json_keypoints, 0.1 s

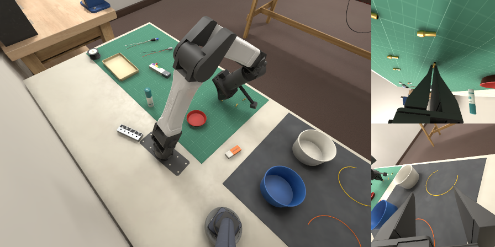R 302 -360 940, 75 55 -37, 44 -83 -35, 75. L 399 290 837, -2 58 -81, -100 -3 0, 5. Camera -107 47 1453, 41 37 -83, 66 -75 0
{"right": {"points": [211.6, -425.8, 984.0, 281.0, -320.4, 956.7, 322.5, -399.2, 923.6]}, "left": {"points": [400.6, 220.1, 934.6, 386.4, 289.4, 836.9, 411.1, 290.0, 836.9]}}

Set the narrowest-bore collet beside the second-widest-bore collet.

{"right": {"points": [211.6, -425.7, 984.0, 281.0, -320.4, 956.7, 322.5, -399.2, 923.6]}, "left": {"points": [397.4, 219.0, 933.0, 369.2, 288.9, 836.5, 417.9, 290.0, 835.3]}}
